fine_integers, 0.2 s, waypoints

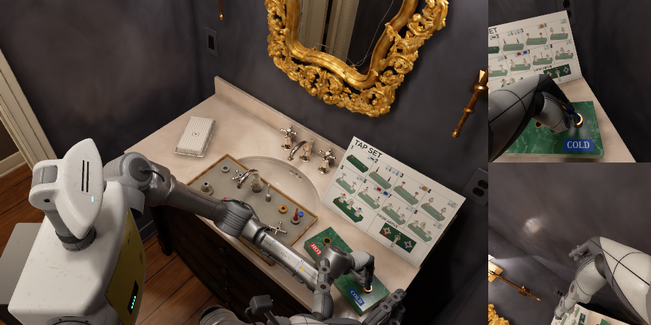R 583 -146 688, 50 85 -13, 86 -51 -3, 104, tips 9 -10 133, 25 112 135, 7 113 135, -11 113 131. L 788 138 90, 32 -25 -92, -63 -78 -1, 0, tips 16 -38 134, 18 -61 135, 7 -48 69, -11 -45 61. Base. Camera 402 -435 1288, -1 67 -74, 100 0 -1
58280,-14639,68777,-17178,-9531,-14796,10370,876,-996,13308,2490,11225,13492,653,11269,13534,-1139,11309,13134,78767,13764,9047,27820,-9903,5874,26,1647,-3784,13401,1774,-6094,13521,720,-4767,6899,-1051,-4475,6135,0,0,0

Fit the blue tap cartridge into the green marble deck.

58312,-14665,68757,-17173,-9549,-14799,10370,876,-993,13308,2491,11221,13493,655,11266,13535,-1140,11305,13136,79040,13382,9234,28702,-10249,3916,0,1723,-4961,13039,1902,-5078,13146,720,-4833,6745,-1101,-4624,6019,-8,0,4
